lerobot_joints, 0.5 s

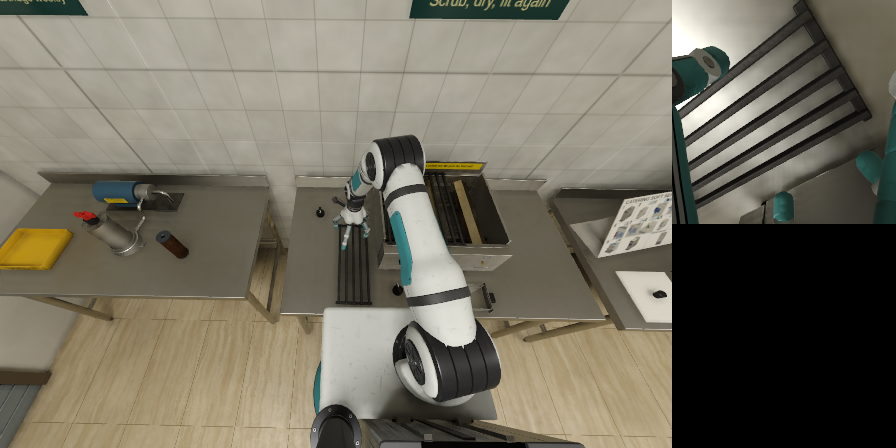R joints -12 66 85 1 28 103, 613 121 93, 0 1 -100, -2 -100 0, 121, tips 0 -69 147, 110 -36 131, 40 56 147, -40 55 146, -113 -37 129. Torso joints 871. Base. Camera 15 189 1044, 54 0 -84, 1 -100 0
{"j1.pos": -12.1, "j2.pos": 66.3, "j3.pos": 85.5, "j4.pos": 0.8, "j5.pos": 28.2, "j6.pos": 102.6, "grip.pos": 77, "thumb_x.pos": 0.0, "thumb_y.pos": -68.9, "thumb_z.pos": 146.7, "index_x.pos": 110.5, "index_y.pos": -35.6, "index_z.pos": 131.5, "middle_x.pos": 40.4, "middle_y.pos": 55.7, "middle_z.pos": 146.8, "ring_x.pos": -40.4, "ring_y.pos": 55.2, "ring_z.pos": 146.4, "little_x.pos": -112.6, "little_y.pos": -36.8, "little_z.pos": 129.0, "t1.pos": 870.9, "forward.pos": 0.0, "left.pos": 0.0, "turn_left.pos": 0.0}

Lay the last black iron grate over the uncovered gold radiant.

{"j1.pos": -12.0, "j2.pos": 68.4, "j3.pos": 84.3, "j4.pos": 0.9, "j5.pos": 27.0, "j6.pos": 102.4, "grip.pos": 77, "thumb_x.pos": 0.0, "thumb_y.pos": -69.4, "thumb_z.pos": 146.5, "index_x.pos": 112.9, "index_y.pos": -36.7, "index_z.pos": 128.9, "middle_x.pos": 40.3, "middle_y.pos": 55.4, "middle_z.pos": 146.8, "ring_x.pos": -40.5, "ring_y.pos": 55.2, "ring_z.pos": 146.3, "little_x.pos": -113.2, "little_y.pos": -36.6, "little_z.pos": 128.9, "t1.pos": 870.9, "forward.pos": -0.1, "left.pos": 0.2, "turn_left.pos": 0.0}
